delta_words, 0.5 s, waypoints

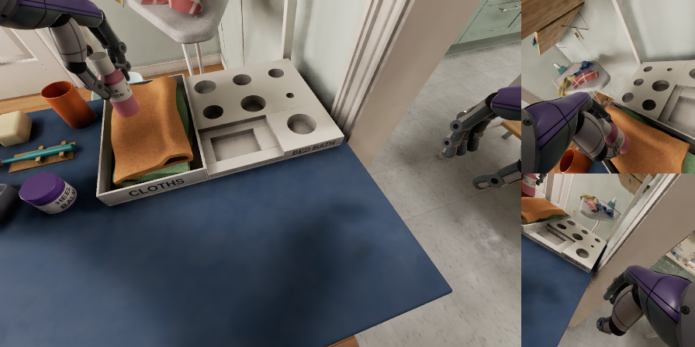R 264 232 172, 0 100 0, -22 0 98, 34, tips 15 22 124, 21 71 126, 4 71 125, -12 72 122. L -225 206 308, 0 100 0, -13 0 -99, 28, tips 16 -23 124, 23 -67 125, 7 -65 125, -10 -43 55. Base. Head 8 56. Camera 354, 0 83 56, 100 0 0

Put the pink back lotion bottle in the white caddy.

Rt500499500i500500500m500500500r500500500 L right 148 down 10 away 113 cw 14 close 15t501478494i498512496m499509496r500500500 B500500500 E500499
